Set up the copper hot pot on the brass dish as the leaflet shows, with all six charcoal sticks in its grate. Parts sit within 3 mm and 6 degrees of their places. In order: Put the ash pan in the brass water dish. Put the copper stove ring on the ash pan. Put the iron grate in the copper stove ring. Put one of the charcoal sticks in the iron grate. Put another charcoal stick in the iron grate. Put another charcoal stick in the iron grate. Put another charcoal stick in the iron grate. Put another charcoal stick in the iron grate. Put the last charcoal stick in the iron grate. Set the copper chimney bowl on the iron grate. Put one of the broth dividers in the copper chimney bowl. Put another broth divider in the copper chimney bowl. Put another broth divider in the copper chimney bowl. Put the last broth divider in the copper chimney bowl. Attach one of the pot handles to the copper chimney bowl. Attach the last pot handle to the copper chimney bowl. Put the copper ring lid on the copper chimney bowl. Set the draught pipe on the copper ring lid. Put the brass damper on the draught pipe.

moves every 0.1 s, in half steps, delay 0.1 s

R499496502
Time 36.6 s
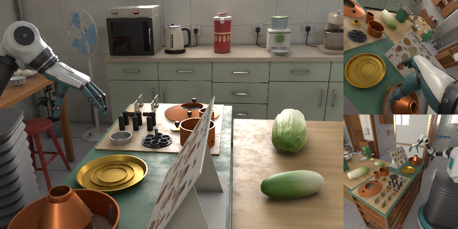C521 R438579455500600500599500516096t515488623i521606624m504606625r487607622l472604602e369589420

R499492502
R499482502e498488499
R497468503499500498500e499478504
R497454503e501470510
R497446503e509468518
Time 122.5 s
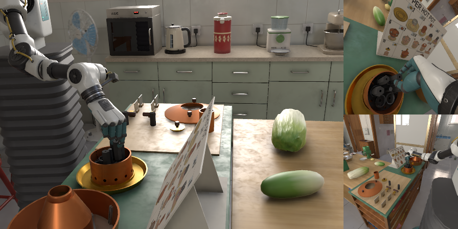C521 R455613478499600500577501437008t518530624i516560625m507545563r490543556l478542551e372560542

hold
Rt502531487
hold
R497494503
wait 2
Rt501531487
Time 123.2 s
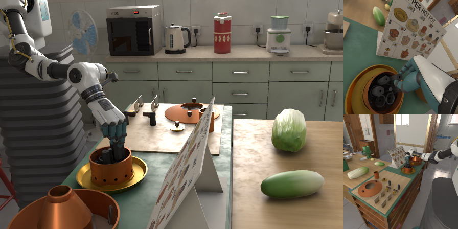C521 R455613478499600500577501437008t518530624i516560625m507545563r490543556l478542551e372560542

hold
hold
R497496503500496500500
R496498501499492498500
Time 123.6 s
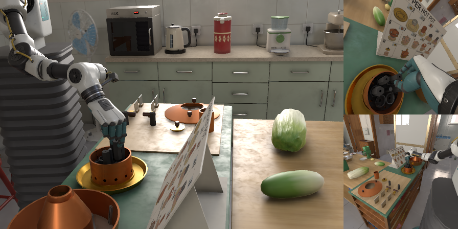C521 R455613478499600500577501437008t517530624i516560625m507545563r490543556l478542551e372560542

R498500499498490499500
R498502499498490501500
R498508501500492500500
R497516503
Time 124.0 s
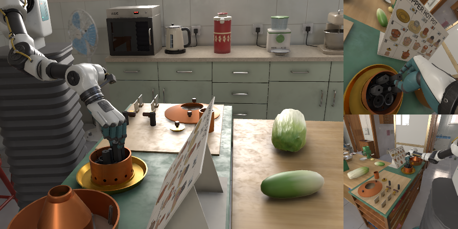C521 R455614477499600499581500442008t517530624i516560625m507545563r490543556l478542551e372559542

R497520505500498500500
R497520505
R499514502t500531487
R497508503
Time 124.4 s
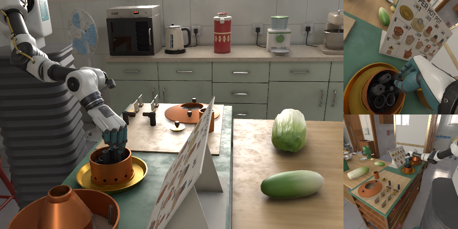C521 R455618477499600499582501443008t517530624i516560625m507545563r490543556l478542551e374560543

R497502505
hold
hold
hold
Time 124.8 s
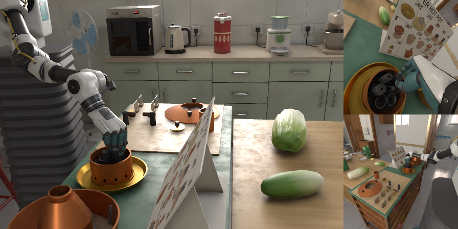C521 R455620477499600499582501443008t514530624i516560625m507545563r490543556l478542551e375560544

hold
R497496503500516500500
R497494503500528500500
R497494503500526500500
Rt505531487
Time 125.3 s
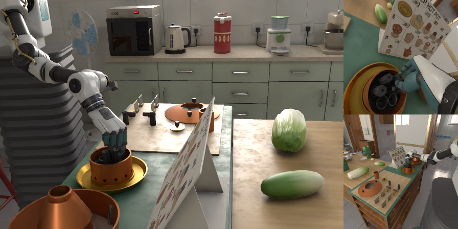C521 R455620477499600500577501436008t514530624i516560625m507545563r490543556l478542551e375561545

hold
R499496502
hold
hold
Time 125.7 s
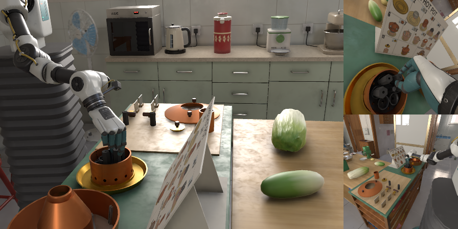C521 R455620477499600500573501432008t515530624i516560625m507545563r490543556l478542551e375561545

hold
Rt502516495i503484494
Rt501500500i500499500
Rt500498500i500502500
Rt500496500i499504500
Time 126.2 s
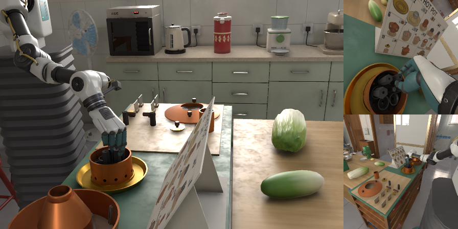C521 R455620477499600500573501432009t515529624i516560625m507545563r490543556l478542551e376561545

Ri500504500
hold
Rt500499500i500503500m500499503r500499502l500499502
Rt500501500m500499504r500499504l500499503
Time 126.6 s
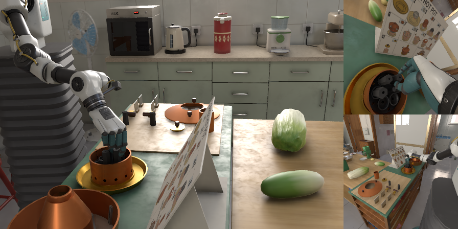C521 R455620477499600500573501432015t515525624i516565626m507545563r490543556l478542551e376561545

R497490503m500499504r500497505l501498506
R497478505m500497505r500499506l501499504
R497466503m500498505r500500504l500500503
R497458503r500501503l500500502
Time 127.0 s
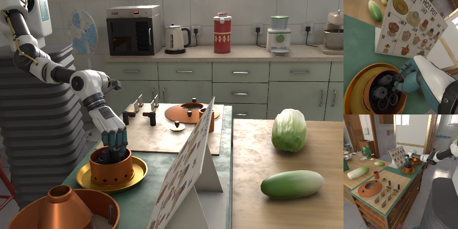C521 R455619477499600500574501432014t515526624i515567625m507543568r490540561l478540556e375561545

R497462503m500500502r500500502
Rm500500502r500500502
Rl501500501
Rm500501502r500499501
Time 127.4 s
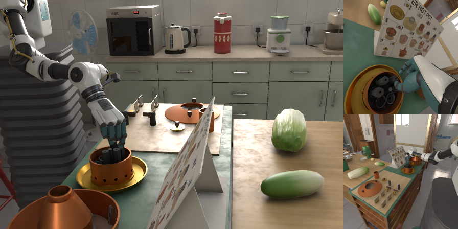C521 R455613477499600499574500432013t515526624i515567625m507542572r490541565l478540558e373560543

hold
R497492505t500494500i499507500l500499501
R497480513t500493500i499508500m499501501
R502468529500498500500i500507500
R507468560
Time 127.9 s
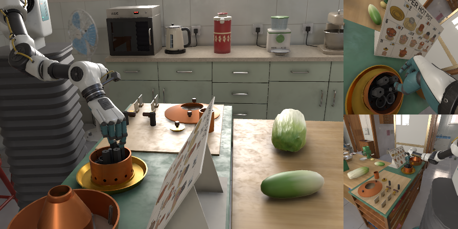C521 R455612478499600500573501432021t515522624i515572626m507543574r490540566l479539559e372560543

R513476592499498498500
R518494615499498498500
R520504623
R522514623502498499500
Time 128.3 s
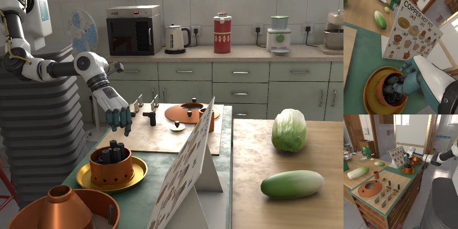C521 R457608493500600499574500433025t515519624i515575626m506543574r490540566l478539560e366565544

R523518625
R522520623
R522520623500498500500
R521516621500496500500
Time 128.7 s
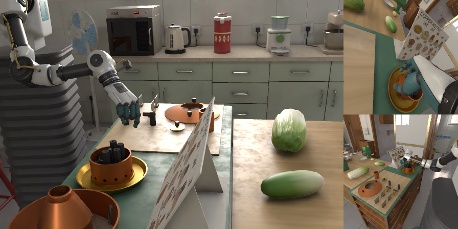C521 R462611515500600500575500434025t515519624i515575626m506543574r490540566l478539560e366575555

R522514614
R519508597
R514506573
R508500542
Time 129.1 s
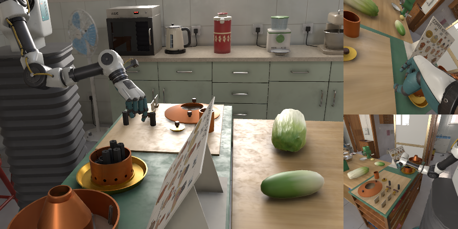C521 R466615537500600499576500435025t515519624i515575626m506543574r490540566l478539560e370583570

hold
hold
hold
hold
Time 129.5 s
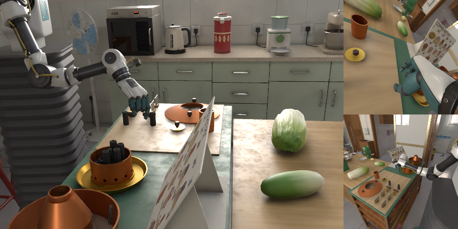C521 R467615542500600499576500435025t515519624i515575626m506543574r490540566l478539560e371584575

hold
R499498502
hold
hold
B501504500
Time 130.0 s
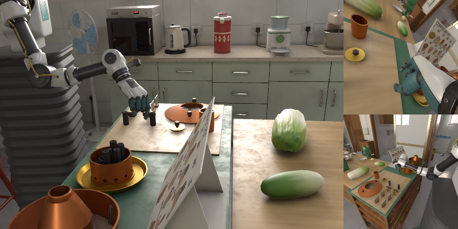C521 R467615542500600500576500435025t515519624i515575626m506543574r490540566l478539560e371584574

B502516501
B504531502
B504539502
B504535502
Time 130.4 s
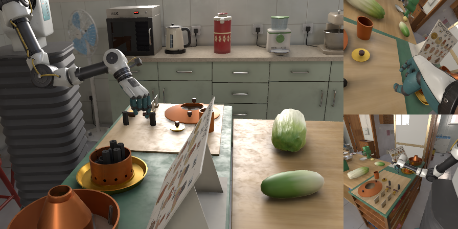C521 R468616549500600500576500435025t515519624i515575626m506543574r490540566l478539560e372584581

B502521501
hold
hold
hold
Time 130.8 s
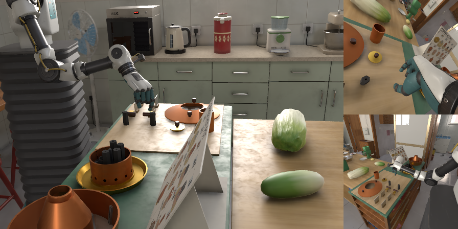C521 R469615560500600499576499435025t515519624i515575626m506543574r490540566l478539560e373584590

hold
hold
hold
hold
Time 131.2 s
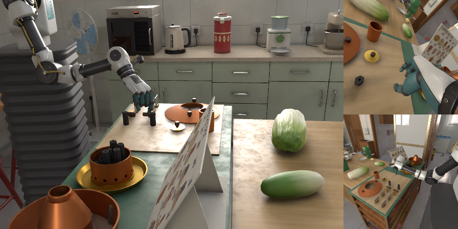C521 R469616557500600500576500435025t515519624i515575626m506543574r490540566l478539560e373584590

hold
hold
hold
hold
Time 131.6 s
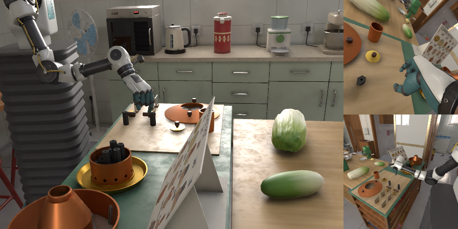C521 R469616558500600500576500435025t515519624i515575626m506543574r490540566l478539560e373584590

R504498530
R511502561
R516508593500498500500
R517514603
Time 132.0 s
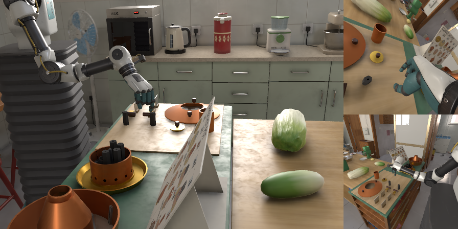C521 R470616564500600500576500435025t515519624i515575626m506543574r490540566l478539560e374585594

R515524589500498500500
R510528564
R505522532
hold
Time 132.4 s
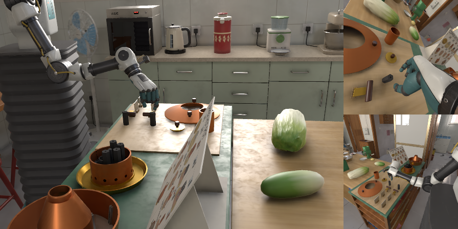C521 R473621579500600500577500436025t515519624i515575626m506543574r490540566l478539560e376587608

hold
hold
hold
R503518510t500505501i499495500
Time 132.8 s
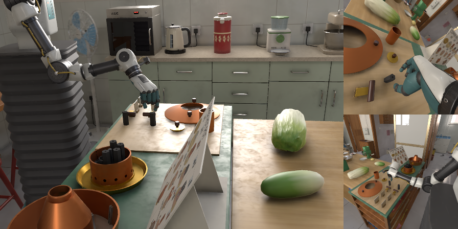C521 R473622580500600500577500436025t515519624i515575626m506543574r490540566l478539560e376587609

R509538516
R509544516t500505500i500494500
R505528509t500506500i500494500
R499514502t500506500i500494500
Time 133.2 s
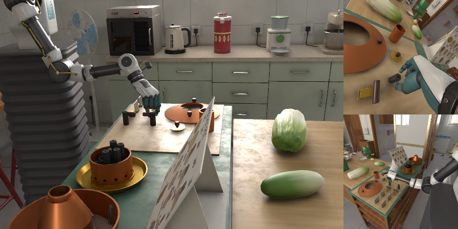C521 R475628582500600500577500436017t515524625i515570626m506543574r490540566l478539560e377587611

Ri500494500
Rt500505500i500494500
Rt500505500i500494500
Rt500502499i500497499
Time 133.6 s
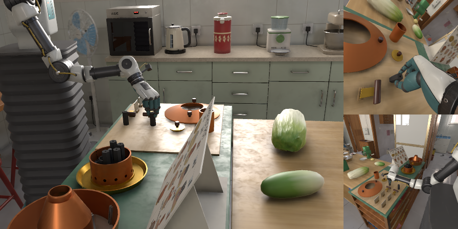C521 R475630582500600500577500436009t515530625i515564626m506543574r490540566l478539560e377587611

R499496502t501513496i502487496m500500499r500501499l501500499
Rt503525490i505476490m500500497r500500497l501500497
R499494502t504533485i506469485
R499490502t504531486m500500497r500500497l501500497
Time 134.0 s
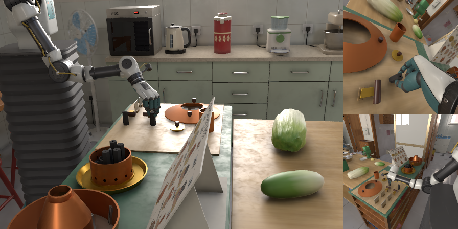C521 R475630582500600500577500436006t515532624i519562626m506543572r490540564l479539558e377587611

R498482501500502500500i502468485m501500497r500500497l501500497
R495466489500508500500t506530487m501500497
R490450472500516500500m500500497r500500497l500500498
R481434447500526500500m500500497r500501497l500500498
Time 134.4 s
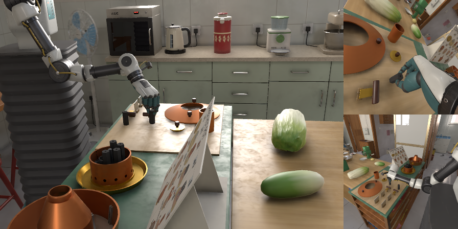C521 R474626581500600500575500434006t514532624i516562626m507544569r490540561l479539555e377587611

R473428427500532500500
R466426408500534500500t506531487m500500497r500501498l500501498
R462428401500534500500
R461436397500532500500
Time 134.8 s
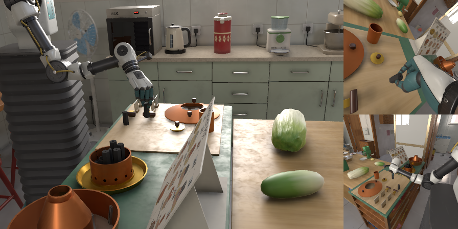C521 R469613566500600500560500420006t514532624i516562626m507544565r490541558l479540552e378585602

R460440395500530500500i506469485m500501498r500501499l500501499
R460446393500530500500
R459448391498530501500
R458454389498530501500i506469485r499501499l500501500
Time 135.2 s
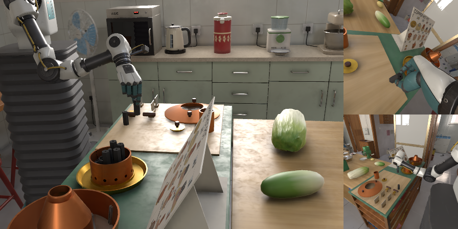C521 R462603545500600500543500410006t515532624i515562625m507545563r490542557l478541551e376581586

R458458387499530502500
R455466386500530500500
R455470386500532500500
R455478386500532500500
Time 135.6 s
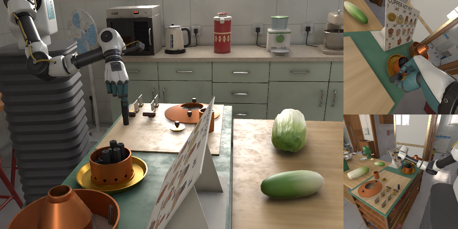C521 R455596524500600500524500403006t515532624i516562626m507545563r490542556l478542551e374573571

R455484386500534500500
R453500384498536501500
R455514390498538501500
R462532409498536501500
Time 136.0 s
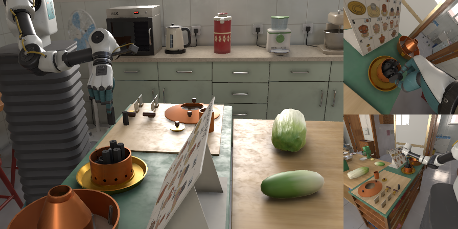C521 R446595501500600500502500400006t515532624i516562626m507545563r490542556l478542551e373564560

R470544431498530501500
R482556466498520501500
R493558490
R499556504
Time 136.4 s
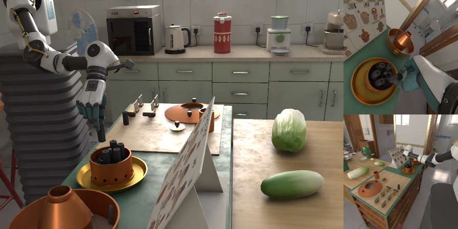C521 R441604489500600500484500401006t515532624i516562626m507545563r490542556l478542551e378560560

R499548504
R497530505
hold
hold
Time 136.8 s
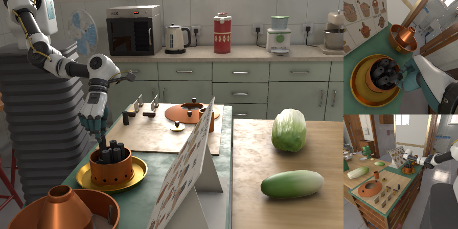C521 R441613489500600500484500401006t515532624i516562626m507545563r490542556l478542551e380562563

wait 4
R497494503
hold
hold
hold
R497500505497498497500
R498504507493498496500
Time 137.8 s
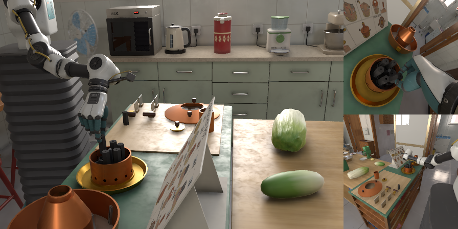C521 R441613489500600500484500401006t515532624i516562626m507545563r490542556l478542551e380563563

R496512507
R497518505
R499520502
R499520502
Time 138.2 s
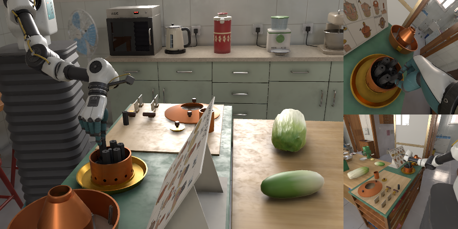C521 R441616490501600497485497401006t515532624i516562626m507545563r490542556l478542551e378565564

R499514502
R497510505
R497502503
hold
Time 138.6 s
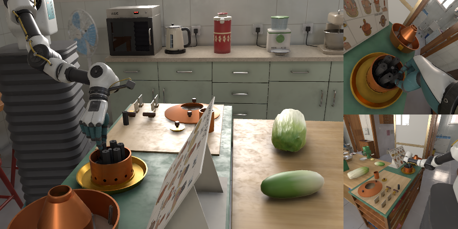C521 R441620490501600497484497401006t515532624i516562626m507545563r490542556l478542551e379565565

hold
hold
R499496502t503524491i504476490
Rt501508498i501491498
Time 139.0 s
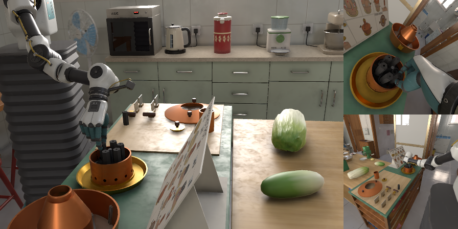C521 R441620490501600497484497401006t516532624i516562626m507545563r490542556l478542551e379565565

Rt500499500i499501500
Rt500497500i498503500
Rt500495500i499505500
Rt500487500i500513499m500501503r500500503l501498502
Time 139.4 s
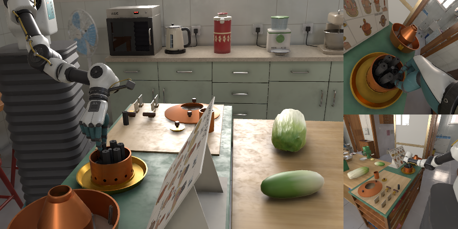C521 R441620490501600497484497401011t515529624i515565626m507545563r490542556l478542551e379565565

Ri500510499m500499504r500499504l501497503
Rt500493500m500500506r500500505l500498505
Ri500501500m500500506r500500504l500499504
Rm500500506r500500504
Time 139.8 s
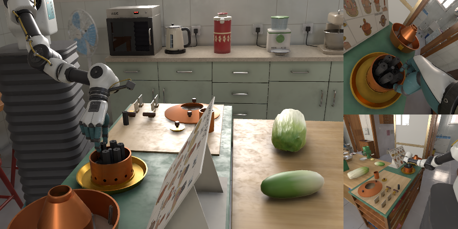C521 R441620490501600497484497401027t515518624i515575625m507544568r490542561l478539555e379565565

R497492503m500499505r500500502l501500502
R497476503r500500502l501500502
R497456503
R499450504500490500500l500500502
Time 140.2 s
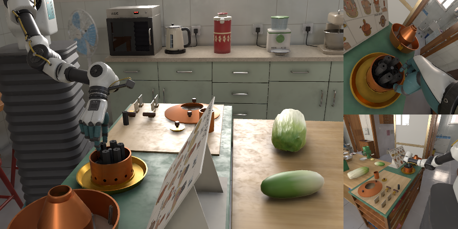C521 R441618490501600496484497401026t515518624i515575625m507543574r490542564l479539558e378565565

R498452507500480500500r500499501
R498464515500468500500
R501470525500462500500r500499501
R502476537500458500500
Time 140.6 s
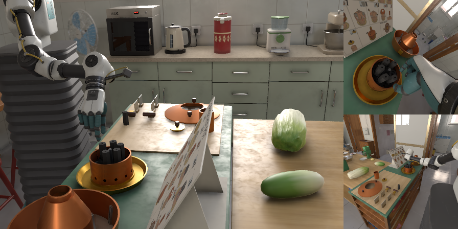C521 R441610491502600497499497400026t515518624i515575625m507543574r490541565l478539560e371565560

R502478545500458500500
R501482556500458500500
R502486566501458502500
R504490574501458502500
